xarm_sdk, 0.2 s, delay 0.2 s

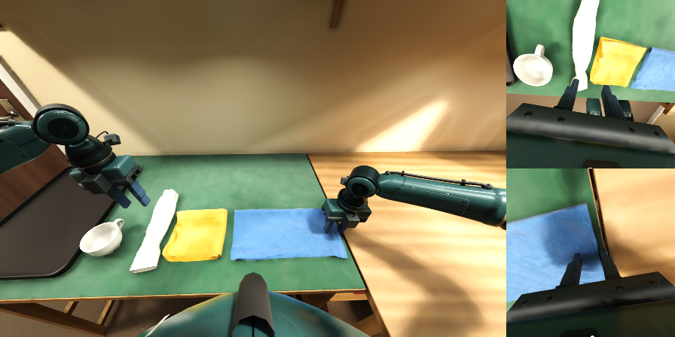R 411 -254 813, -1 4 -100, 0 -100 -4, 34. L 391 293 973, 0 -16 -99, -1 -99 16, 43. Base. Head 0 40. Camera 114 0 1312, 77 0 -64, 0 -100 0
right.set_servo_cartesian([411.4, -254.3, 813.1, -177.6, 0.5, -0.2])
right.set_gripper_position(263)
left.set_servo_cartesian([391.2, 293.0, 973.2, 170.6, 0.2, -0.4])
left.set_gripper_position(330)
base.move(0.0, 0.0, 0.0)
head.move(0.0, 40.0)

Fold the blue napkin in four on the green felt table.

right.set_servo_cartesian([411.5, -246.8, 811.0, -177.1, 0.4, 0.1])
right.set_gripper_position(189)
left.set_servo_cartesian([391.7, 293.0, 973.1, 170.6, 0.2, -0.4])
